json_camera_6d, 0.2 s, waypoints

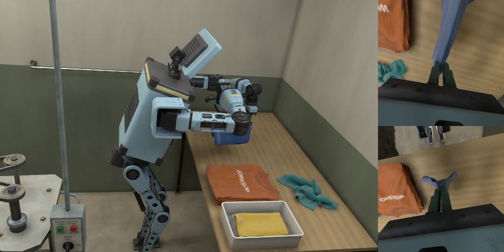R 173 -26 2048, -10 88 47, -20 -48 85, 4. L 346 -22 2080, -10 88 47, -17 -48 86, 10. Base. Camera 1981, 11 -87 -47
{"right": {"position": [0.173, -0.026, 2.048], "rotation": [-0.974, 0.008, -0.225, -0.201, -0.483, 0.852], "gripper": 0.004}, "left": {"position": [0.346, -0.022, 2.080], "rotation": [-0.981, -0.006, -0.194, -0.167, -0.481, 0.861], "gripper": 0.010}, "base": [0.000, 0.000, 0.000]}

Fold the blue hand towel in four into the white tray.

{"right": {"position": [0.173, -0.024, 2.047], "rotation": [-0.974, 0.006, -0.227, -0.201, -0.483, 0.852], "gripper": 0.003}, "left": {"position": [0.347, -0.021, 2.080], "rotation": [-0.981, -0.004, -0.194, -0.167, -0.483, 0.859], "gripper": 0.005}, "base": [0.000, -0.022, 0.000]}
